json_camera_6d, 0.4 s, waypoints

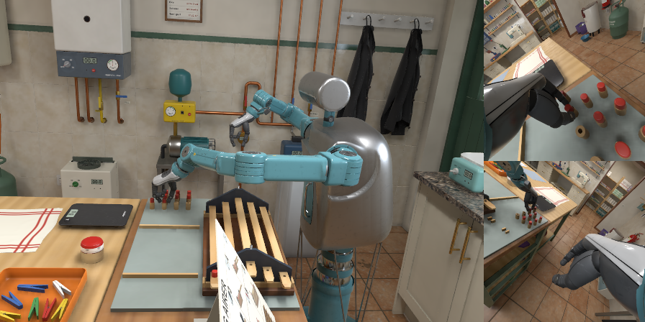R -15 -76 1744, -4 99 14, -99 -1 -17, 14, tips 15 27 125, 15 67 126, 7 43 74. L -286 142 1470, -7 88 47, 100 3 10, 7, tips 15 -31 124, 15 -63 125, 6 -43 74. Base. Camera 1516, 6 -95 -31
{"right": {"position": [-0.015, -0.076, 1.744], "rotation": [0.163, 0.147, -0.976, -0.986, -0.012, -0.167], "gripper": 0.014, "thumb": [0.015, 0.027, 0.125], "index": [0.015, 0.067, 0.126], "middle": [0.007, 0.043, 0.074]}, "left": {"position": [-0.286, 0.142, 1.470], "rotation": [-0.071, -0.479, 0.875, 0.995, 0.027, 0.095], "gripper": 0.007, "thumb": [0.015, -0.031, 0.124], "index": [0.015, -0.063, 0.125], "middle": [0.006, -0.043, 0.074]}, "base": [0.000, 0.000, 0.000]}

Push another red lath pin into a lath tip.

{"right": {"position": [-0.015, -0.075, 1.744], "rotation": [0.164, 0.131, -0.978, -0.986, -0.008, -0.166], "gripper": 0.014, "thumb": [0.015, 0.027, 0.125], "index": [0.015, 0.067, 0.126], "middle": [0.007, 0.043, 0.074]}, "left": {"position": [-0.286, 0.141, 1.470], "rotation": [-0.071, -0.479, 0.875, 0.995, 0.027, 0.096], "gripper": 0.000, "thumb": [0.018, -0.060, 0.111], "index": [0.021, -0.033, 0.112], "middle": [0.006, -0.043, 0.070]}, "base": [0.000, 0.000, 0.000]}
